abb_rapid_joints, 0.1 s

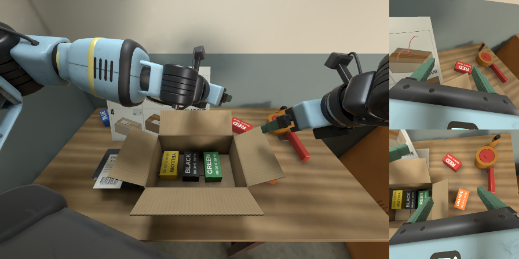R joints 137 42 -90 119 -102 73 51, 527 -113 227, 53 23 -82, 48 -88 6, 106. L joints 140 36 -107 115 -138 59 85, 618 94 230, 84 -22 -50, -26 -97 0, 89. Torso joints 379. Base. Camera 202 26 465, 68 23 -69, 32 -95 0
T_ROB_R: MoveAbsJ [136.5,42.4,-90.3,119.3,-102.1,73.1,51.4], vmax, fine, tool0;
T_ROB_R: g_MoveTo 106.0;
T_ROB_L: MoveAbsJ [140.1,36.4,-106.9,115.5,-138.0,59.2,84.5], vmax, fine, tool0;
T_ROB_L: g_MoveTo 88.9;
Set_torso [378.6];
Set_base [0.0,0.0,0.0];

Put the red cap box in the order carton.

T_ROB_R: MoveAbsJ [134.2,39.2,-91.6,106.8,-98.3,68.2,33.4], vmax, fine, tool0;
T_ROB_R: g_MoveTo 102.0;
T_ROB_L: MoveAbsJ [140.2,36.4,-106.9,115.5,-138.0,59.2,84.5], vmax, fine, tool0;
Set_base [0.2,0.3,0.0];
